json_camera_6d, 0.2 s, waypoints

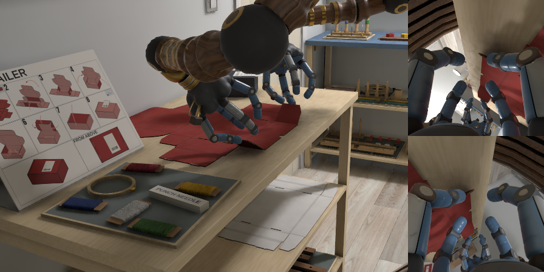R 273 -123 1534, 20 89 -40, -1 -41 -91, 57, tips 0 -38 178, 39 0 179, 0 39 179, -39 0 179. L 106 -25 1279, 71 59 38, -62 78 -5, 58, tips 0 39 178, 39 0 179, 0 -39 179, -39 0 179. Base. Camera 485, -5 -94 -33
{"right": {"position": [0.273, -0.123, 1.534], "rotation": [0.980, -0.188, 0.070, -0.013, -0.406, -0.914], "gripper": 0.057, "thumb": [0.000, -0.038, 0.178], "index": [0.039, 0.000, 0.179], "middle": [0.000, 0.039, 0.179], "ring": [-0.039, 0.000, 0.179]}, "left": {"position": [0.106, -0.025, 1.279], "rotation": [0.327, 0.195, -0.925, -0.619, 0.783, -0.054], "gripper": 0.058, "thumb": [0.000, 0.039, 0.178], "index": [0.039, 0.000, 0.179], "middle": [0.000, -0.039, 0.179], "ring": [-0.039, 0.000, 0.179]}, "base": [0.000, 0.000, 0.000]}

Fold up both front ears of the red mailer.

{"right": {"position": [0.272, -0.121, 1.531], "rotation": [0.980, -0.182, 0.079, -0.005, -0.422, -0.906], "gripper": 0.058, "thumb": [0.000, -0.038, 0.178], "index": [0.040, 0.000, 0.179], "middle": [0.000, 0.040, 0.179], "ring": [-0.040, 0.000, 0.179]}, "left": {"position": [0.109, -0.025, 1.282], "rotation": [0.323, 0.205, -0.924, -0.613, 0.789, -0.039], "gripper": 0.059, "thumb": [0.000, 0.039, 0.179], "index": [0.040, 0.000, 0.179], "middle": [0.000, -0.040, 0.179], "ring": [-0.040, 0.000, 0.179]}, "base": [0.000, 0.000, 0.000]}
